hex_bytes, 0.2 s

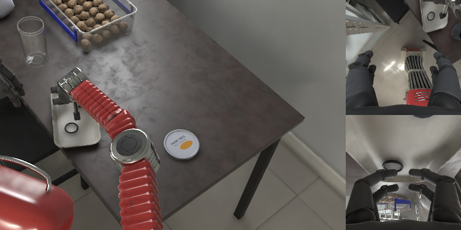R -207 1177 1001, -15 83 54, -96 0 -27, 21, tips 18 -19 131, 18 18 131, -18 18 131, -18 -18 131. L -360 905 760, 0 100 0, 100 0 -9, 126, tips 18 74 147, 18 -74 147, -18 -74 147, -18 74 147. Camera 1950, 8 78 62, 99 -10 0

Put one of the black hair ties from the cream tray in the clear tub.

8367FD84B800800800DBB8007FE8008007E27FF8007E27FF80081E800800800800800800800000800800800800800800800800800800800800
